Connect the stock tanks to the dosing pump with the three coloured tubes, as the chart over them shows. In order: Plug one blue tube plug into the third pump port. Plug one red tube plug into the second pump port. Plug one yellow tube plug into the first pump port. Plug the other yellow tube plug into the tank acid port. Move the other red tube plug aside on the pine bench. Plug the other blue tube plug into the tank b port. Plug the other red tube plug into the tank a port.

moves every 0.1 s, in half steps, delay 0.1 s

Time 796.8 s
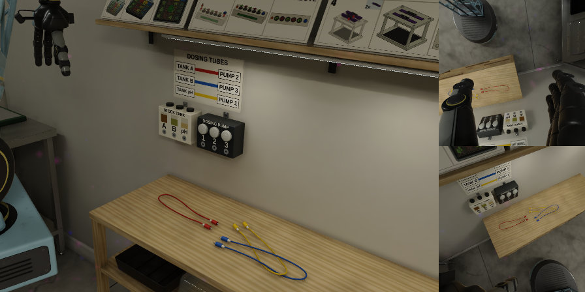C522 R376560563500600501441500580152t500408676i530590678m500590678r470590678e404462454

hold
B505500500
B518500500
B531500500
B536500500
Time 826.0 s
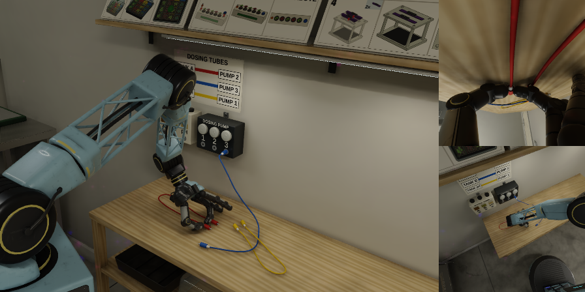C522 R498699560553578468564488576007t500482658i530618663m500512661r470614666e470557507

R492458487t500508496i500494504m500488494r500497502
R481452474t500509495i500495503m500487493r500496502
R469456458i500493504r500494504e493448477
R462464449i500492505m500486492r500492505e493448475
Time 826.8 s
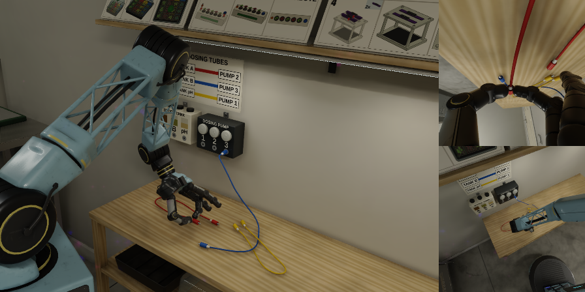C522 R486685544553578468563487576007t500482659i530601673m500512661r470601674e466538498

R488492482i500498501m500482489
R497498494t500510494i500496502m500485491r500497501
Rt500508495i500496502m500487493r500496502
Ri500496502r500496502
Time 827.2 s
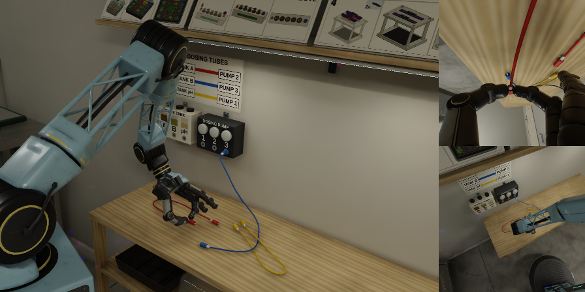C522 R485683542553578468564488576007t500482659i530597675m500512661r470597675e466536497

Rr500497501
R500482500
R500454500
R500420500
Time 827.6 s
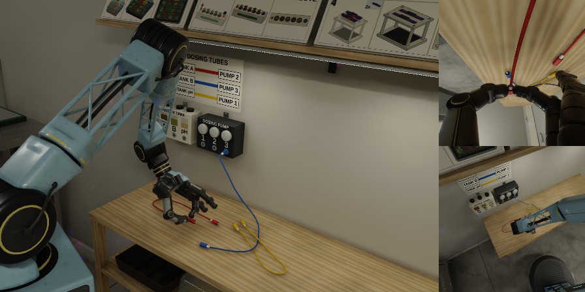C522 R485679542553578468564488576007t500482659i530595676m500512661r470595676e465533495

R500394498e486432452
R500376500t500509495i500499500m500486492e483426442
R500370500498498500500t500511493m500484490e477426439
R499368506496492502500t500512493m500482489e475432441
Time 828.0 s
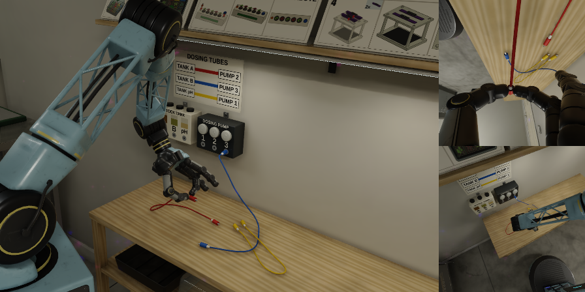C522 R485654542553578469563488577007t500482659i530594676m500512661r470595676e461517483

R500370516491484505500t500514492m500479487e475440445
R503398527485472508500t500515491m500477485e483460462
R502440536481458510500t500516489m500475483e496486483
R503482543476452511500
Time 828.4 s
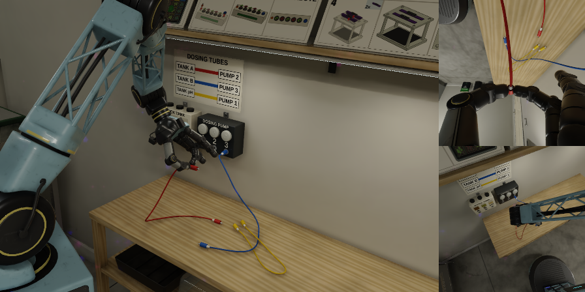C522 R485632548556579474541501591007t500482659i530594676m500512661r470595676e457508474

R503508541475450509500
R503520543477450505500
R501524540477452503500
R501522540476452501500
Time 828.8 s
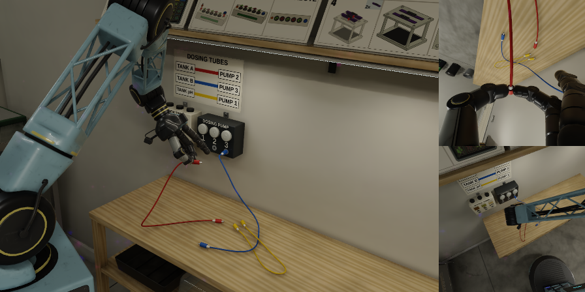C522 R485635556560577480510518598007t500482659i530594676m500512661r470595676e459513479

R501522540476450499500e509524523
R501522540478450497500
R503524539476450495500
R501522540477450493500
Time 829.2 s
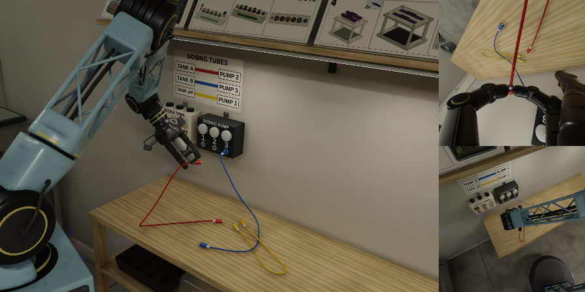C522 R486640565567573489475536590007t500482659i530594676m500512661r470595676e460518484

R501522540479450491500
R501522538481450490500e498516518
R503522541481450488500e500518518
R508522547482452484500e495520522
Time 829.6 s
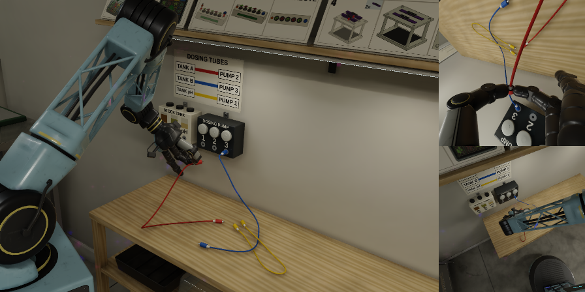C522 R487645576575566506447555564007t500482659i530594676m500512661r470595676e460522489

R519518557482456482500e495524528
R530512566484464482500e496532532
R542504572486476482500e498538534
R539500561490486487500e498536530
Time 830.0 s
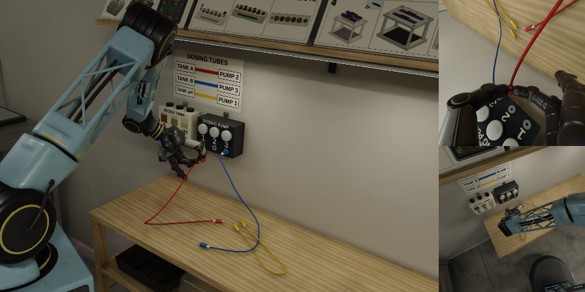C522 R493647589580558515442568545007t500482659i530594676m500512661r470595676e459529496

R531496544495494491500e499526522
R519496525499498494500
hold
Rt500513492i500499501m500480488r500498501
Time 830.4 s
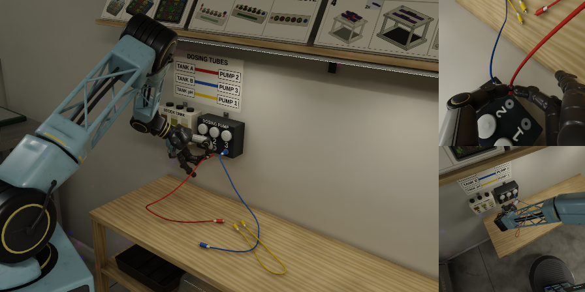C522 R497647596582555515444572541007t500482659i530594676m500512661r470595676e458533499

Rt500510494i500496502m500486492r500496502
Rt500508495i500498501m500488493r500497501
R502500500r500499500
Ri500501499r500501500
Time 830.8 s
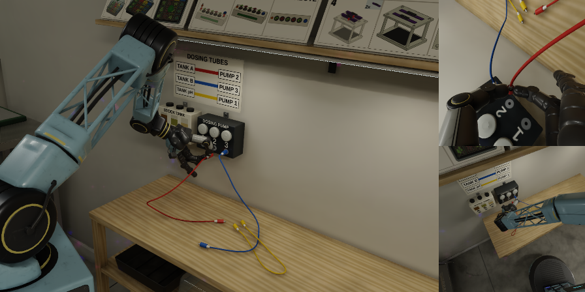C522 R497647596582555515444572541007t500482659i530592677m500512661r470592677e458533499

hold
hold
Ri500502499r500501500
hold
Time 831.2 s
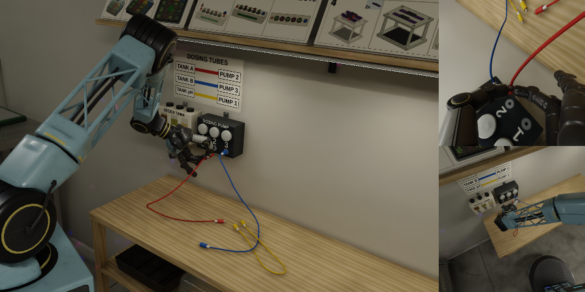C522 R497647596582555515444572541007t500482659i530593676m500512661r470594677e458533499

R498496504
R496488514
R497484522
R499484524500500502500
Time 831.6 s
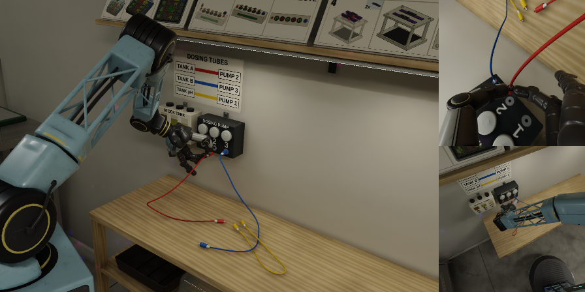C522 R497645598582555515444572541007t500482659i530594676m500512661r470594677e458533500

R501488522
R504492519
R506498513
R507500509
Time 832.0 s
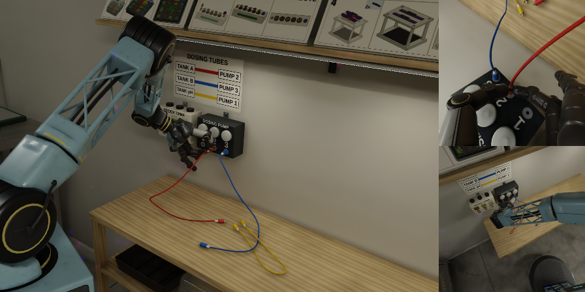C522 R497643602582556515444572541007t500482659i530594676m500512661r470594677e457535501

R505498507
R505498507t500510494m500485491r500500499
R507500507t500511493m500483490
R509500507t500513492m500480488
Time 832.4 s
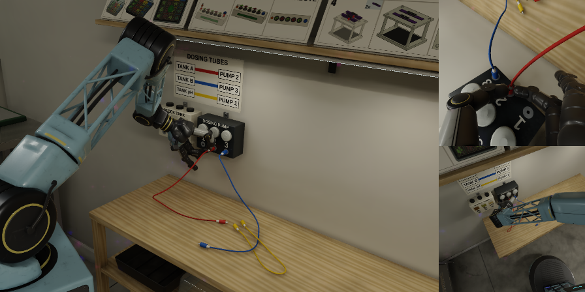C522 R498643603582556515444572541007t500482658i530594676m500512661r470594676e457535501

R509500509t500514491m500478486r500501500
R509500509t500516490m500476484
R511500511m500475483
R511500511
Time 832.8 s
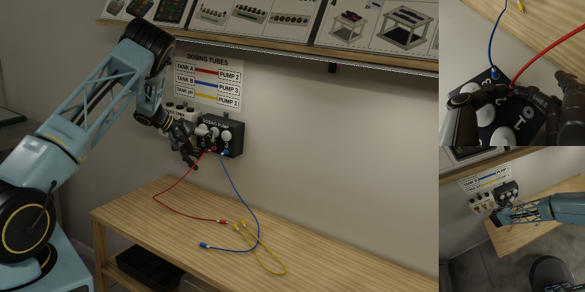C522 R499643604582556515444571541007t500482658i530594676m500512661r470595676e457536502

R511500509
R509502507
R505502505
R504502500
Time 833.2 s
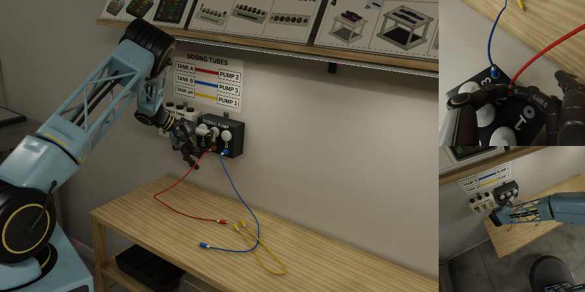C522 R499643605582556515444571541007t500482659i530594676m500512661r470595676e457536502

R502502498
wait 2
Rt500509495m500487492
Rt500500501m500499500
Rt500499500m500501500
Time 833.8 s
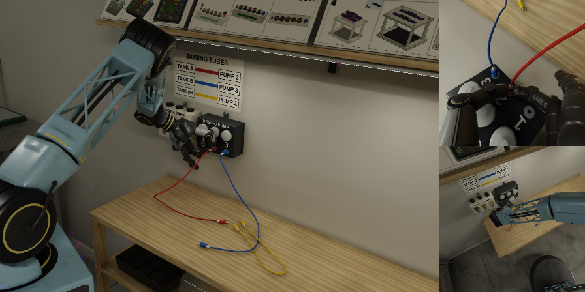C522 R499643605582556515444571541008t500482659i530594676m500513661r470595676e457536502

Rt500499500
Rt500498500m500502500
R502500498t500498500i500502499m500502500r500502499
Rt500494500i500504498m500506500r500504498
Rt500492499i500517491m500509499r500516491
Rt500492499i500520489m500510499r500519489
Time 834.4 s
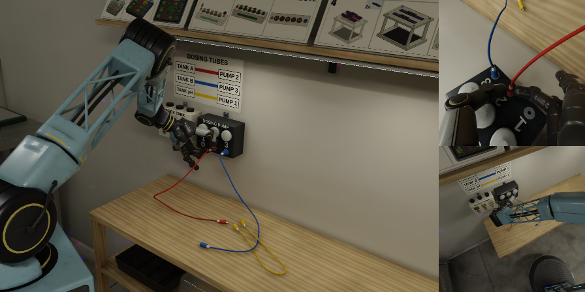C522 R499643604582556515444572541018t500477659i530599674m500518661r470600674e457536502

Rt500496499i500517490r500519488
Rt500499500i500513491m500503500r500515489
Ri500511492r500510492
Rr500507494
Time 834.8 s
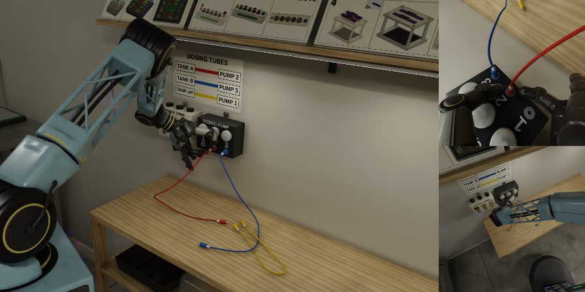C522 R499643604582556515444572541028t500473658i530621660m500524660r470622659e457536502

Ri500505496
hold
Ri500501499
hold
R498500498
